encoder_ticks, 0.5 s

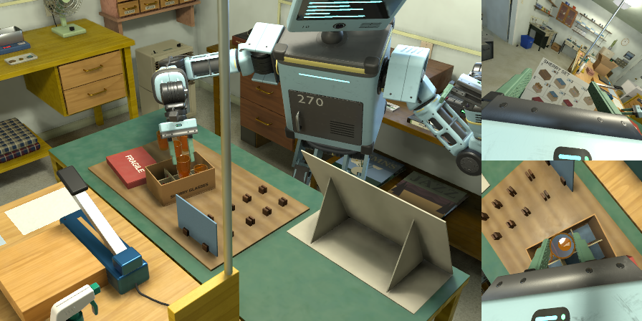R joints 86 68 -57 108 -94 70 -5, 532 -325 137, 37 33 -87, 67 -75 0, 45. L joints 30 46 63 144 -98 85 24, 355 431 385, 97 -20 -11, -17 -96 24, 110. Torso joints 435. Base. Camera 1668 386 966, -77 -35 -53, -41 91 0
3029,2822,1401,3280,974,2850,1989,45,2387,2566,2765,3685,929,3013,2319,110,435,0,0,2048

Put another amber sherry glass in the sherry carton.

2970,2821,1382,3275,933,2783,1986,39,2387,2566,2765,3685,929,3013,2320,110,435,0,0,2048
